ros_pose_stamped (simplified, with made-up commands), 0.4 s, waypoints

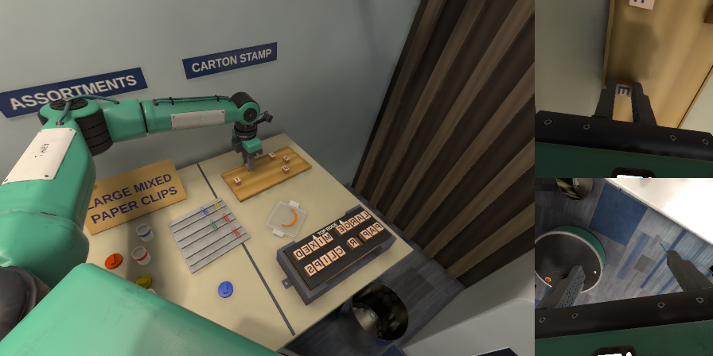R 346 -530 307, 0 0 -100, 0 -100 0, 110. L 653 306 29, 0 0 -100, -58 -82 0, 21. Base. Head 22 45. Camera 129 29 562, 65 26 -71, 37 -93 0
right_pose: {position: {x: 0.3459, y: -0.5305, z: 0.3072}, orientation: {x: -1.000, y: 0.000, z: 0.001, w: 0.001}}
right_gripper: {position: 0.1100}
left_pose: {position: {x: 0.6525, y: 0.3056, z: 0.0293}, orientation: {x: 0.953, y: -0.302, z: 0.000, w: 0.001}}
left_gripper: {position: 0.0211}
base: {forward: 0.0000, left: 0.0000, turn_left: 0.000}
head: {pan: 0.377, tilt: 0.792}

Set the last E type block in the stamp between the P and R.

right_pose: {position: {x: 0.3459, y: -0.5306, z: 0.3072}, orientation: {x: -1.000, y: 0.000, z: 0.000, w: 0.001}}
left_pose: {position: {x: 0.6480, y: 0.2962, z: 0.0654}, orientation: {x: 0.953, y: -0.302, z: 0.000, w: 0.001}}
left_gripper: {position: 0.0001}
base: {forward: 0.0001, left: 0.0001, turn_left: 0.000}
head: {pan: 0.374, tilt: 0.792}
